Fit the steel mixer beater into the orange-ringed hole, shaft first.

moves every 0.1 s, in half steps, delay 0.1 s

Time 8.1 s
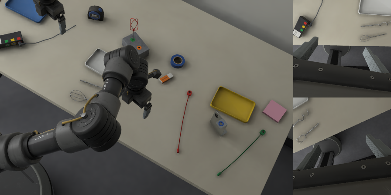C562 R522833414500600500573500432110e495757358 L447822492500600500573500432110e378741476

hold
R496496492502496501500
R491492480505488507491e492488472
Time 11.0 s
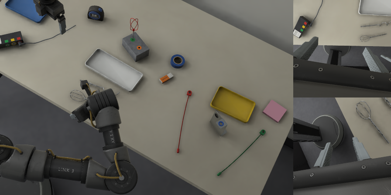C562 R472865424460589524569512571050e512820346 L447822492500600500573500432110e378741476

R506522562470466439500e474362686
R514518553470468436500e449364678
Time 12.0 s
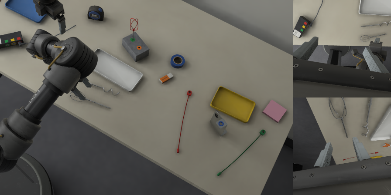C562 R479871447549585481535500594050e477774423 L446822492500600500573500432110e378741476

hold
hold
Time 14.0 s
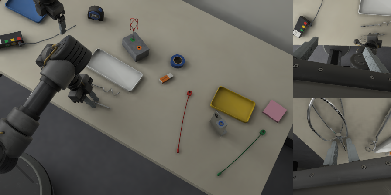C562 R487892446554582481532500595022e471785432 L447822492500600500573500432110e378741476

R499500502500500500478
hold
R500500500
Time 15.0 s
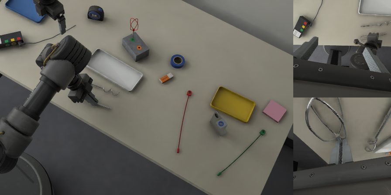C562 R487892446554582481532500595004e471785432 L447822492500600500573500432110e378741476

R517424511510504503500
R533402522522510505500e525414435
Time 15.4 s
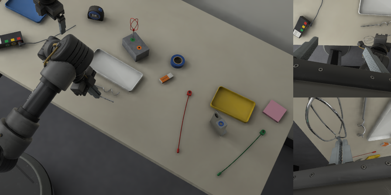C562 R492877449552584487536492593004e474775425 L447822492500600500573500432110e378741476

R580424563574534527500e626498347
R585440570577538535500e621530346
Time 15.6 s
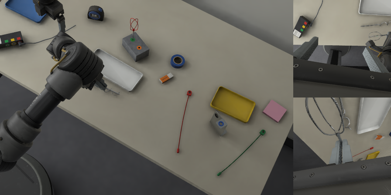C562 R498869454546589501545476586004e481769414 L446822492500600500573500432110e378741476

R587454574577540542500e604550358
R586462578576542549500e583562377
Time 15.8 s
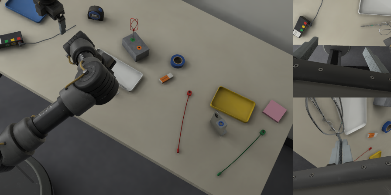C562 R506863461536591518559462571004e493771400 L447822492500600500573500432110e378741476

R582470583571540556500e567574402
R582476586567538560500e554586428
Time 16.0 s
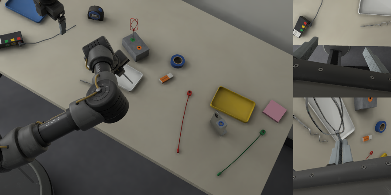C562 R514860468525590536574458553005e501776388 L447822492500600500573500432110e378741476

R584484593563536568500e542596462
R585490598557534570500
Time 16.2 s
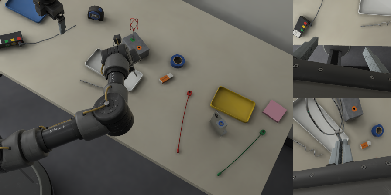C562 R522858476513584552587465535005e506783381 L447822492500600500573500432110e378741476

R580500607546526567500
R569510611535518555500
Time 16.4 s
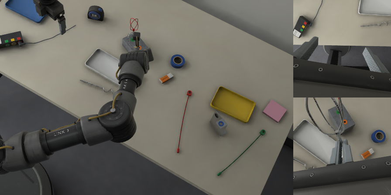C562 R530856485501575566596482520005e509792380 L447822492500600500573500432110e378741476

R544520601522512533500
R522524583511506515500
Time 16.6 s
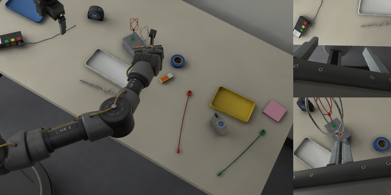C562 R537857495492568573599497514005e508801387 L447822492500600500573500432110e378741476

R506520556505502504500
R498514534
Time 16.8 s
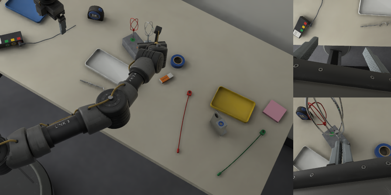C562 R539860502491565575599500512005e505806397 L447822492500600500573500432110e378741476

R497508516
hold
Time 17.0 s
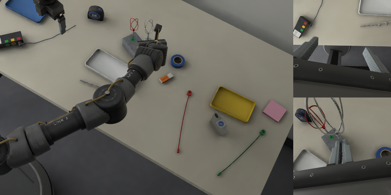C562 R539861505491565576599500512005e503808402 L447822492500600500573500432110e378741476

hold
R497500500
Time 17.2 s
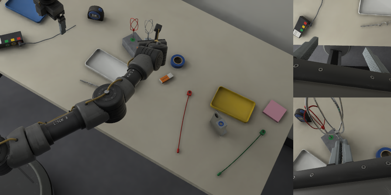C562 R539861505491565576599500512005e502808403 L447822492500600500573500432110e378741476

hold
R496500502
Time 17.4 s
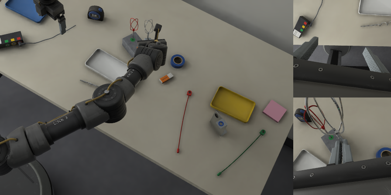C562 R539861506491565576599500512005e502808403 L447822492500600500573500432110e378741476

R491500505
R481502510506500502500
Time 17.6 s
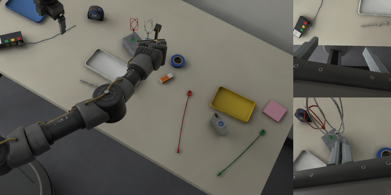C562 R538861506491565576599500512005e502808403 L447822492500600500573500432110e378741476

R475502515513500503500
R470504517522500502500
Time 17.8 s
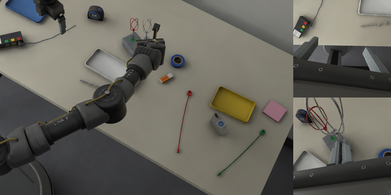C562 R536861507490563577599500512005e503808403 L447822492500600500573500432110e378741476

R473504517526500503500
R479506513526500503500
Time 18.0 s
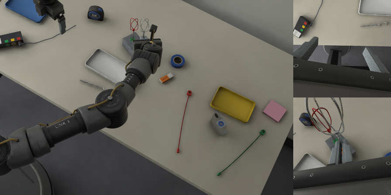C562 R534862509490558581599500512005e504811399 L447822492500600500573500432110e378741476

R485508509519500502500
R491510505
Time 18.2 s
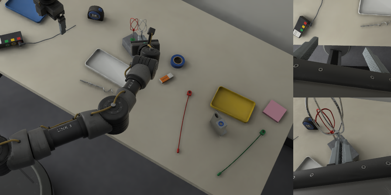C562 R532862510490551585599500512005e506815396 L447822492500600500573500432110e378741476

R495508503
R499506502
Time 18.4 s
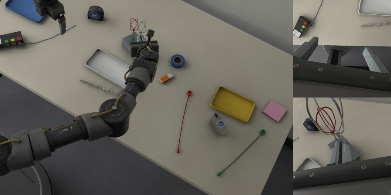C562 R531863510490549587599500512005e506818395 L447822492500600500573500432110e378741476

R500506500
R500508500
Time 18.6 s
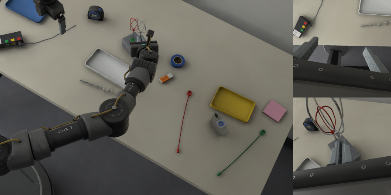C562 R531864510490549587599500512005e506818395 L447822492500600500573500432110e378741476

R500510500
hold
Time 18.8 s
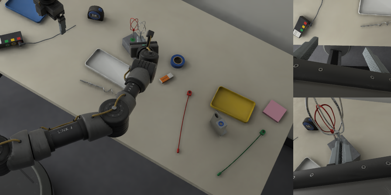C562 R531865510490549587599500512005e506819395 L447822492500600500573500432110e378741476

R497506500
hold
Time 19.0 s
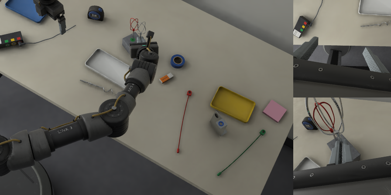C562 R531865510490549587599500512005e506819395 L447822492500600500573500432110e378741476

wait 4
R497498500
hold
hold
R497506500
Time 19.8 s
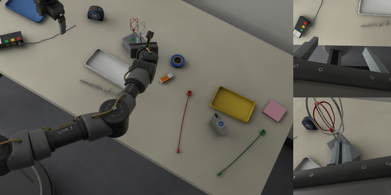C562 R531866510490549587599499512005e506819395 L447822492500600500573500432110e378741476

R497516500
R497528500
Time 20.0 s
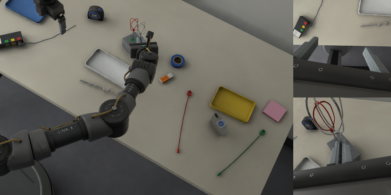C562 R531866510490549587599499512005e506819395 L447822492500600500573500432110e378741476

R497534500
R497534500e496514507
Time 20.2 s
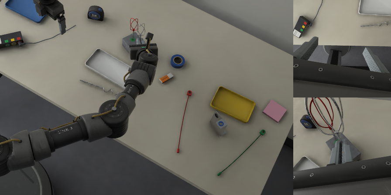C562 R531869510490549587599499512005e506821395 L447822492500600500573500432110e378741476

R497530500
R497522500
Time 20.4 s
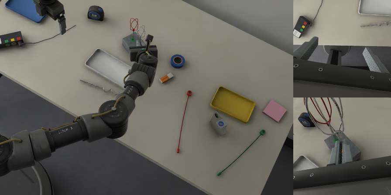C562 R531872510490549587599499512005e506823396 L447822492500600500573500432110e378741476

R497516500
R497510500
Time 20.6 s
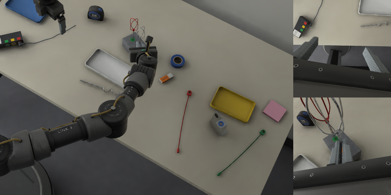C562 R531874511490549587599499512005e505823396 L447822492500600500573500432110e378741476

R496506499
hold
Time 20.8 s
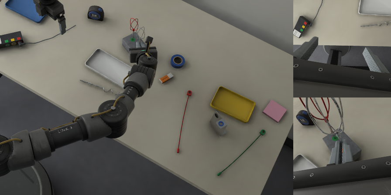C562 R531874511490549587599499512005e505824396 L447822492500600500573500432110e378741476

hold
R497504500499498502519
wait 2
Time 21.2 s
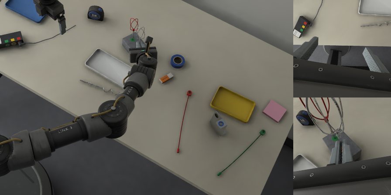C562 R531874511490549587599500512005e505824396 L447822492500600500573500432110e378741476

hold
R500498497
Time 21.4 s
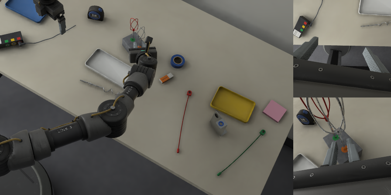C562 R531875511489549586599500512023e505824397 L447822492500600500573500432110e378741476

R501494486
R504490473
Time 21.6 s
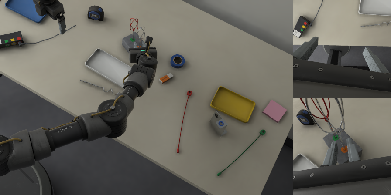C562 R531875511489549586599500513023e505824397 L447822492500600500573500432110e378741476

R508478449
R508466434502500501518
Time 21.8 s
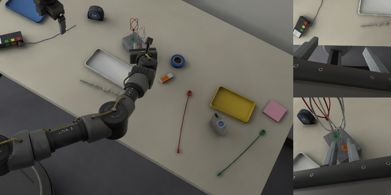C562 R531874508489549586599500512023e506824394 L447822492500600500573500432110e378741476

R511450421
R510444418500500500539
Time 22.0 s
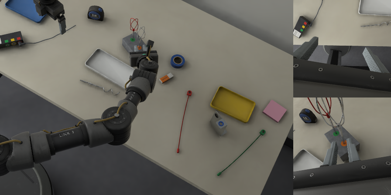C562 R532871503489549587599500512023e509822387 L447822492500600500573500432110e378741476

R510436425
R507436431500500500528
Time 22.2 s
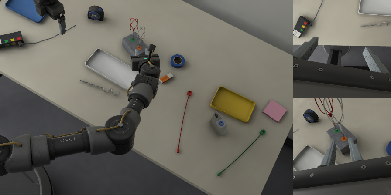C562 R533866495490549587599500512037e511819378 L447822492500600500573500432110e378741476

R505444447e510460441
R505460463e503472461
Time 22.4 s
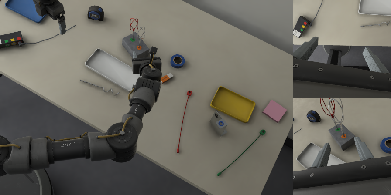C562 R534860488490549587599500511065e513815371 L447822492500600500573500432110e378741476

R502478481
hold
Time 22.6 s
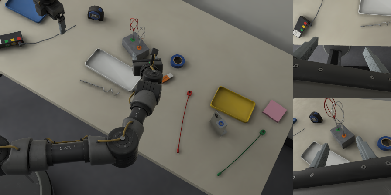C562 R534856484490548587599500511065e513812366 L447822492500600500573500432110e378741476

hold
hold
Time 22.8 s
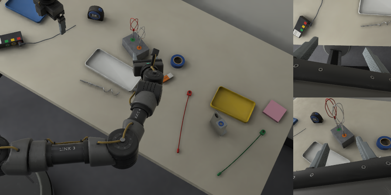C562 R534855483490549587599500512065e513811365 L447822492500600500573500432110e378741476

hold
hold
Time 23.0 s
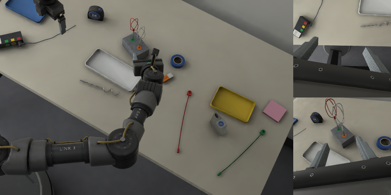C562 R534855483490549587599500512065e513811365 L447822492500600500573500432110e378741476

hold
hold
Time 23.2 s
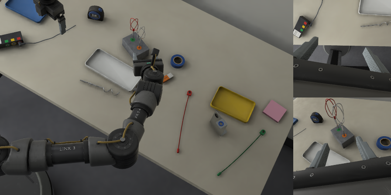C562 R534855483490549587599500512065e513811365 L447822492500600500573500432110e378741476

hold
hold
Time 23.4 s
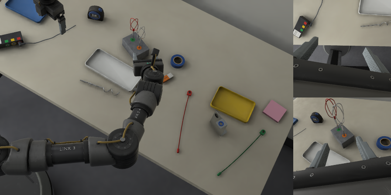C562 R534855483490549587599500512065e513811365 L447822492500600500573500432110e378741476

hold
hold
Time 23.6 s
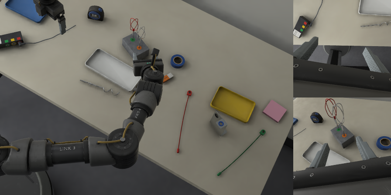C562 R534855483490549587599500512065e513811365 L447822492500600500573500432110e378741476

done
